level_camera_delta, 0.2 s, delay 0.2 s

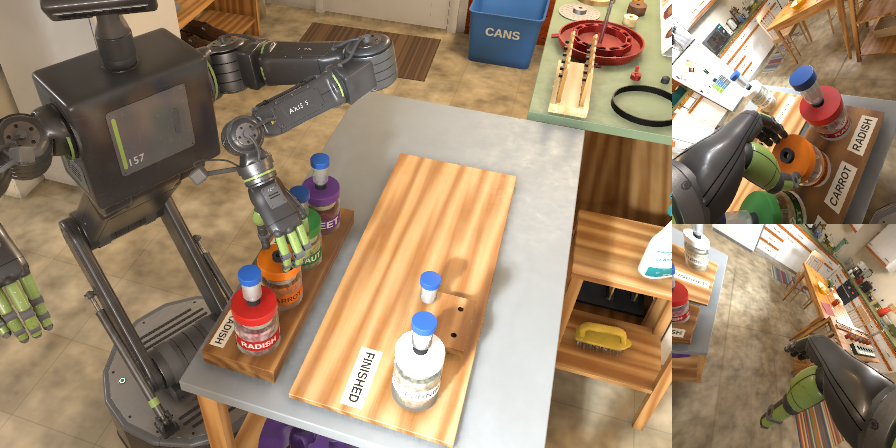R -446 710 611, 0 100 0, 66 0 -76, 96, tips 15 -12 123, 21 106 124, 4 106 125, -13 107 122, -28 104 102. L -110 842 835, 1 100 -3, -61 3 79, 57, tips 16 -10 124, 21 -82 126, 3 -81 125, -12 -83 121, -27 -82 111. Base. Camera 991, 0 68 74, 100 0 0

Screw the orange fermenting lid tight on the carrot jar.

R500500500500500500500 L499515503502576499499t499499500i500499500m501498501r500500500l499496498 B500500500
